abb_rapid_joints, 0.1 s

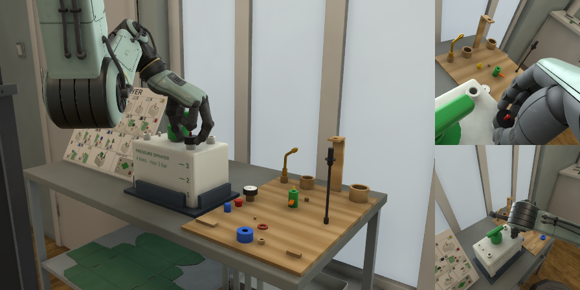R joints -96 5 106 -41 -111 99, 169 427 185, 4 17 -99, 97 -25 0, 27, tips 19 30 148, 31 76 150, 7 77 150, -14 51 67. Torso joints 813. Base. Camera 301 -458 385, -7 97 -24, 100 7 -1
MoveAbsJ [-96.3,4.7,105.8,-40.6,-110.8,99.4], vmax, fine, tool0;
g_MoveTo 27.5;
Set_thumb [18.6,29.9,148.5];
Set_index [31.2,76.3,150.3];
Set_middle [7.3,76.8,149.9];
Set_ring [-13.5,51.5,67.0];
Set_torso [812.6];
Set_base [0.0,0.0,0.0];

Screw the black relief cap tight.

MoveAbsJ [-96.0,2.7,108.1,-40.0,-107.3,94.4], vmax, fine, tool0;
g_MoveTo 32.8;
Set_thumb [18.7,27.3,148.4];
Set_index [31.1,79.0,150.1];
Set_middle [7.3,79.5,149.9];
Set_ring [-13.5,51.5,66.9];
